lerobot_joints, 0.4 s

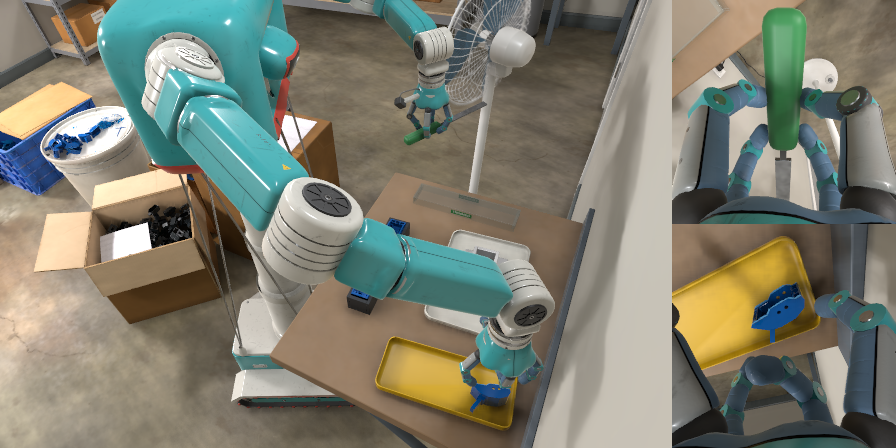R joints 58 66 -85 63 -87 60 -82, 487 -537 83, 1 -8 -100, 3 -100 8, 71, tips 0 -102 103, 40 0 124, 0 -17 79, -39 0 123. L joints 62 30 -70 89 -112 84 -126, 448 100 124, 0 -1 -100, -96 26 -1, 33, tips 0 22 122, 24 0 122, 0 -24 122, -23 0 122. Torso joints 613. Base. Camera 308 -868 813, -9 69 -72, 99 3 -10
{"right_j1.pos": 57.7, "right_j2.pos": 65.5, "right_j3.pos": -85.2, "right_j4.pos": 62.6, "right_j5.pos": -87.0, "right_j6.pos": 59.8, "right_j7.pos": -82.1, "right_grip.pos": 57, "right_thumb_x.pos": 0.0, "right_thumb_y.pos": -101.9, "right_thumb_z.pos": 102.5, "right_index_x.pos": 39.6, "right_index_y.pos": 0.0, "right_index_z.pos": 123.6, "right_middle_x.pos": 0.0, "right_middle_y.pos": -17.2, "right_middle_z.pos": 79.0, "right_ring_x.pos": -39.3, "right_ring_y.pos": 0.0, "right_ring_z.pos": 123.4, "left_j1.pos": 62.3, "left_j2.pos": 29.7, "left_j3.pos": -70.3, "left_j4.pos": 88.6, "left_j5.pos": -111.8, "left_j6.pos": 84.4, "left_j7.pos": -126.4, "left_grip.pos": 26, "left_thumb_x.pos": 0.0, "left_thumb_y.pos": 22.5, "left_thumb_z.pos": 122.1, "left_index_x.pos": 23.6, "left_index_y.pos": 0.0, "left_index_z.pos": 122.1, "left_middle_x.pos": 0.0, "left_middle_y.pos": -23.9, "left_middle_z.pos": 122.2, "left_ring_x.pos": -23.2, "left_ring_y.pos": 0.0, "left_ring_z.pos": 122.0, "t1.pos": 613.3, "forward.pos": 0.0, "left.pos": 0.0, "turn_left.pos": 0.0}

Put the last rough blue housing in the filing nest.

{"right_j1.pos": 55.2, "right_j2.pos": 61.3, "right_j3.pos": -85.1, "right_j4.pos": 56.6, "right_j5.pos": -86.9, "right_j6.pos": 57.3, "right_j7.pos": -84.3, "right_grip.pos": 56, "right_thumb_x.pos": 0.0, "right_thumb_y.pos": -101.6, "right_thumb_z.pos": 103.1, "right_index_x.pos": 39.6, "right_index_y.pos": 0.0, "right_index_z.pos": 124.2, "right_middle_x.pos": 0.0, "right_middle_y.pos": -17.3, "right_middle_z.pos": 79.6, "right_ring_x.pos": -39.4, "right_ring_y.pos": 0.0, "right_ring_z.pos": 123.3, "left_j1.pos": 62.3, "left_j2.pos": 29.8, "left_j3.pos": -70.3, "left_j4.pos": 88.6, "left_j5.pos": -111.7, "left_j6.pos": 84.4, "left_j7.pos": -126.4, "left_grip.pos": 14, "left_thumb_x.pos": 1.0, "left_thumb_y.pos": -2.5, "left_thumb_z.pos": 107.5, "left_index_x.pos": -13.4, "left_index_y.pos": -3.0, "left_index_z.pos": 95.1, "left_middle_x.pos": 5.0, "left_middle_y.pos": 13.1, "left_middle_z.pos": 97.2, "left_ring_x.pos": 10.8, "left_ring_y.pos": -3.0, "left_ring_z.pos": 99.0, "t1.pos": 613.3, "forward.pos": 0.0, "left.pos": 0.0, "turn_left.pos": 0.0}
